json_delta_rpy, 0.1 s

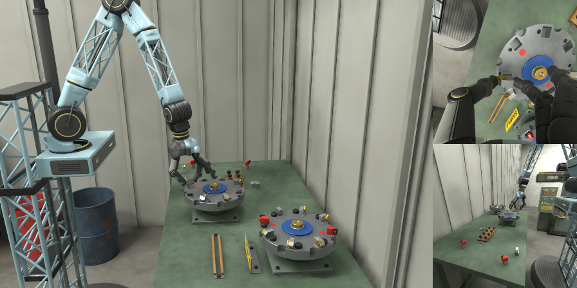R 525 -49 1027, 10 5 -99, 91 40 11, 26, tips 0 -26 175, 30 94 176, 0 24 177, -30 96 176. Base. Camera 631 -1371 1595, 0 95 -31, 100 -1 -3

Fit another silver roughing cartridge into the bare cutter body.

{"arm": {"position": {"x": -0.4, "y": -0.2, "z": -4.0}, "grip": 0.08}}
